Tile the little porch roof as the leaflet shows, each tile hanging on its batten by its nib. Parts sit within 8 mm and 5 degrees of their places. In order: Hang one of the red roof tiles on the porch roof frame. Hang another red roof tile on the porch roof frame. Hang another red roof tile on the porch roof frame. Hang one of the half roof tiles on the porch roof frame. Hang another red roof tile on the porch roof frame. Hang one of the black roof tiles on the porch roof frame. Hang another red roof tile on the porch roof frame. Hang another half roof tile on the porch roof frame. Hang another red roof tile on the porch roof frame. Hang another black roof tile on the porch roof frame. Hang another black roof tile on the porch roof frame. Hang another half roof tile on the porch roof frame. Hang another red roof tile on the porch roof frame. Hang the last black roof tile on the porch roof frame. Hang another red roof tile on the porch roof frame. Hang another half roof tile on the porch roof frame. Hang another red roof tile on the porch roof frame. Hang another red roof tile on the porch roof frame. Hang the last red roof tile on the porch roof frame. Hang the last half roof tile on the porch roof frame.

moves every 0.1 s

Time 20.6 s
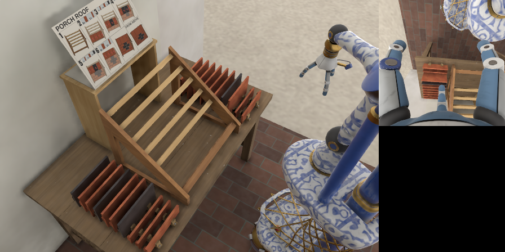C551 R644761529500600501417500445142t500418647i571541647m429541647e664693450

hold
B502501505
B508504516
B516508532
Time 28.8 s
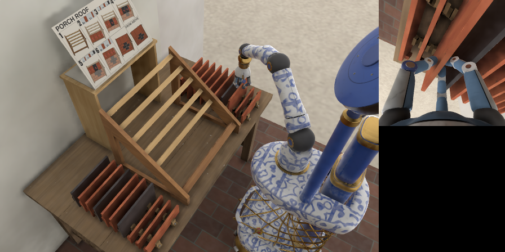C551 R567834596499600501415499553013t500481647i511506647m489507647e593736527

Ri494496499
Ri494496499
Rt500507497i492495495m508495496
Rt500519490i480487483m522487485
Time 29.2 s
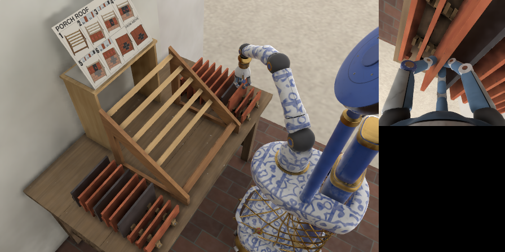C551 R567834596499600501415499553010t500481647i506505647m490506646e593736527

Rt500529483i470481470m531482473
Rt500530481i469480467m532481470
Rm531482471
Ri469480468
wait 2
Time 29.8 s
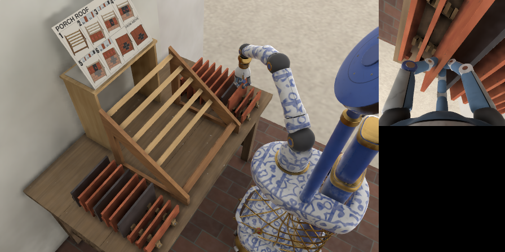C551 R567834597499600501415499553004t500484646i504504645m494504644e593736528

R500497499
hold
hold
hold
R499490499507500495500
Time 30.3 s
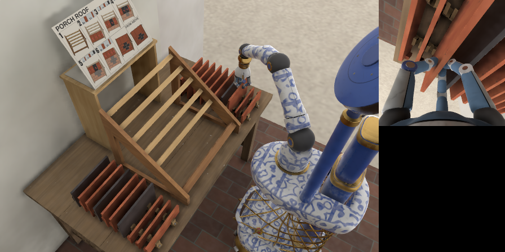C551 R567834596499600501415499553004t500484646i504504645m494504644e593736527

R499482498513500491500
R498480497516500490500
R499484497516501490500
R498484497516500489500
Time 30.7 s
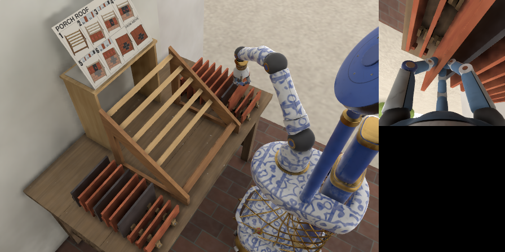C551 R567828596510598518415499553004t500484646i504504645m494505644e586728517

R498481497516500489500
R498471498513500492500
R499462497510500494500
R498453493508498494500
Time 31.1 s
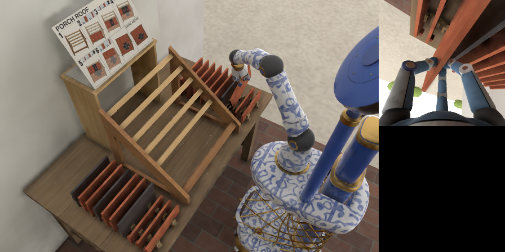C551 R566819596522590538415499553004t500484646i504504645m494505644e580722506

R495449487507496495500
R490450479505492497500
R487455471503489498500
R484462464501486499500
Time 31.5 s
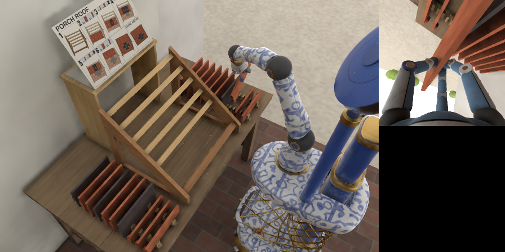C551 R563797588522585549410498543004t500484646i504504645m494504644e585712492

R483466460500485499500
R482470458500484499500
R480474456499482499500
R479481455499481500500
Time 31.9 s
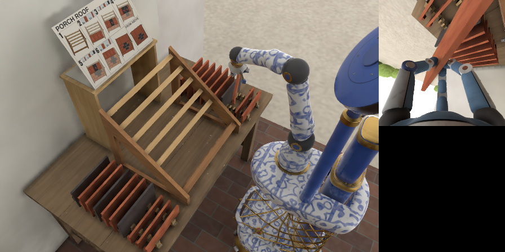C551 R556786573512584553403499524004t500484646i504504645m494504644e596704478

R479488454499481500500
R479495454500482499500
R478500454500482499500
R478503454499481500500
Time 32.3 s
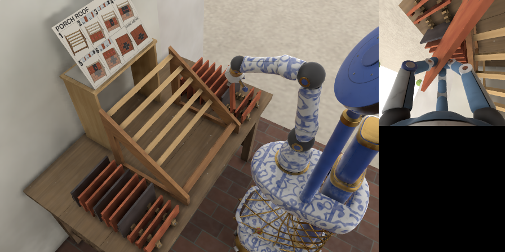C551 R547782554498584555400500497004t500484646i504504645m494504644e606700469

R479503454499481500500
R480502454499481500500
R479502455499481499500
R479503455500481499500
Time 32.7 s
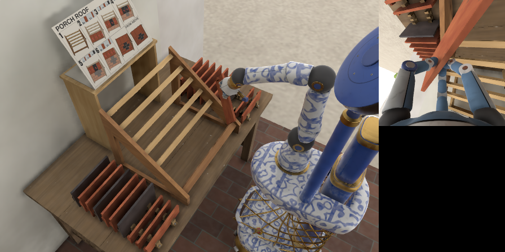C551 R538784534483584552405500470004t500484646i504504645m494504644e614700464

R478503454500481500500
R479502454499481500500
R479502455499482500500
R479503455499482500500
